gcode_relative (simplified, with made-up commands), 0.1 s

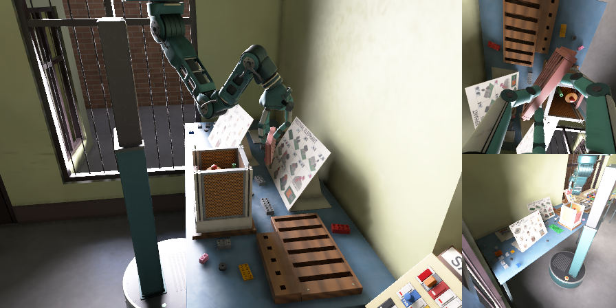R 322 -437 1174, 0 0 -100, -86 52 0, 52, tips 0 -5 152, 43 25 153, -42 24 153. Base. Camera -106 -1270 1565, 29 85 -44, 95 -32 -1

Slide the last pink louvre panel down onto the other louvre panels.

G91 G1 X0.0 Y0.0 Z0.0 A0.0 B0.0 C0.0 S36.8
M100 (base) -29.6 -0.6 2.6
